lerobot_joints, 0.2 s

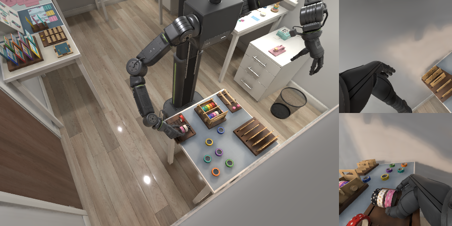R joints -21 59 0 80 135 -47 -35, 392 -399 42, 2 78 -62, 100 -3 0, 23, tips 12 14 104, 12 63 105, 5 38 53, -9 36 47, -18 35 43. L joints 133 29 -115 97 93 -67 66, 561 92 437, 0 0 -100, -100 0 0, 81, tips 13 10 103, 18 -89 104, 3 -90 105, -11 -90 102, -24 -88 86. Torso joints 780. Base. Camera 760 -722 986, -45 29 -84, 53 85 1
{"right_j1.pos": -21.0, "right_j2.pos": 59.1, "right_j3.pos": -0.1, "right_j4.pos": 80.2, "right_j5.pos": 135.3, "right_j6.pos": -47.3, "right_j7.pos": -34.9, "right_grip.pos": 29, "right_thumb_x.pos": 11.8, "right_thumb_y.pos": 14.4, "right_thumb_z.pos": 104.3, "right_index_x.pos": 12.3, "right_index_y.pos": 62.9, "right_index_z.pos": 105.1, "right_middle_x.pos": 5.2, "right_middle_y.pos": 38.0, "right_middle_z.pos": 52.8, "right_ring_x.pos": -8.7, "right_ring_y.pos": 35.8, "right_ring_z.pos": 47.2, "right_little_x.pos": -18.3, "right_little_y.pos": 34.7, "right_little_z.pos": 42.9, "left_j1.pos": 132.7, "left_j2.pos": 29.4, "left_j3.pos": -115.2, "left_j4.pos": 96.6, "left_j5.pos": 92.6, "left_j6.pos": -67.2, "left_j7.pos": 65.6, "left_grip.pos": 100, "left_thumb_x.pos": 12.6, "left_thumb_y.pos": 10.3, "left_thumb_z.pos": 103.3, "left_index_x.pos": 17.7, "left_index_y.pos": -89.0, "left_index_z.pos": 104.3, "left_middle_x.pos": 3.3, "left_middle_y.pos": -89.5, "left_middle_z.pos": 105.2, "left_ring_x.pos": -10.5, "left_ring_y.pos": -90.1, "left_ring_z.pos": 102.1, "left_little_x.pos": -23.6, "left_little_y.pos": -87.9, "left_little_z.pos": 85.7, "t1.pos": 779.9, "forward.pos": 0.0, "left.pos": 0.0, "turn_left.pos": 0.0}

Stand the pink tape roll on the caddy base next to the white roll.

{"right_j1.pos": -22.8, "right_j2.pos": 60.5, "right_j3.pos": 0.1, "right_j4.pos": 83.1, "right_j5.pos": 133.3, "right_j6.pos": -43.6, "right_j7.pos": -34.0, "right_grip.pos": 10, "right_thumb_x.pos": 12.7, "right_thumb_y.pos": 29.4, "right_thumb_z.pos": 101.3, "right_index_x.pos": 14.8, "right_index_y.pos": 47.3, "right_index_z.pos": 102.2, "right_middle_x.pos": 5.2, "right_middle_y.pos": 38.0, "right_middle_z.pos": 52.7, "right_ring_x.pos": -9.0, "right_ring_y.pos": 35.3, "right_ring_z.pos": 46.9, "right_little_x.pos": -18.0, "right_little_y.pos": 34.7, "right_little_z.pos": 42.8, "left_j1.pos": 132.6, "left_j2.pos": 29.4, "left_j3.pos": -115.2, "left_j4.pos": 96.6, "left_j5.pos": 92.6, "left_j6.pos": -67.2, "left_j7.pos": 65.5, "left_grip.pos": 100, "left_thumb_x.pos": 12.6, "left_thumb_y.pos": 10.3, "left_thumb_z.pos": 103.3, "left_index_x.pos": 17.7, "left_index_y.pos": -89.0, "left_index_z.pos": 104.3, "left_middle_x.pos": 3.3, "left_middle_y.pos": -89.5, "left_middle_z.pos": 105.2, "left_ring_x.pos": -10.5, "left_ring_y.pos": -90.1, "left_ring_z.pos": 102.1, "left_little_x.pos": -23.6, "left_little_y.pos": -87.9, "left_little_z.pos": 85.7, "t1.pos": 779.9, "forward.pos": -0.1, "left.pos": 0.1, "turn_left.pos": 0.0}
